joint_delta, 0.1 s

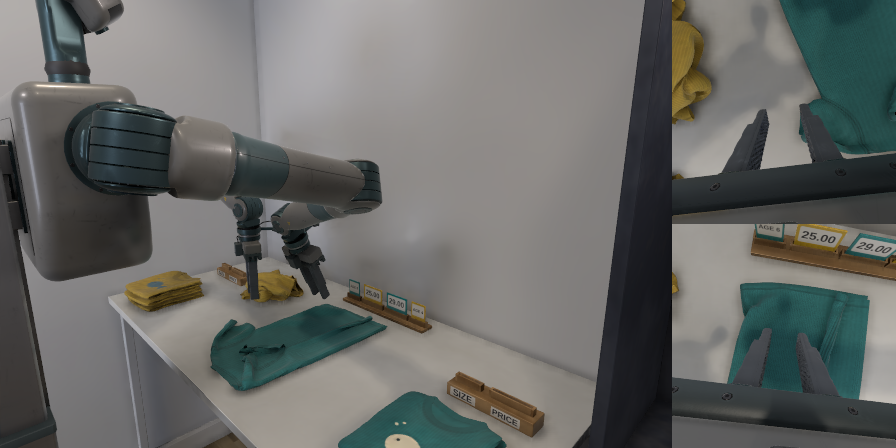R joints 79 3 -109 87 -126 71 -84, 644 80 102, 40 -1 -92, 0 -100 1, 35. L joints 90 41 -125 114 -106 59 -125, 508 234 96, 0 0 -100, -39 -92 0, 44. Torso joints 840. Base. Camera -114 -859 582, 64 73 -22, 75 -66 -2

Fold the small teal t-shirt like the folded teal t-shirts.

R481438496382482466470500 L485505492547453505537500 B500500500
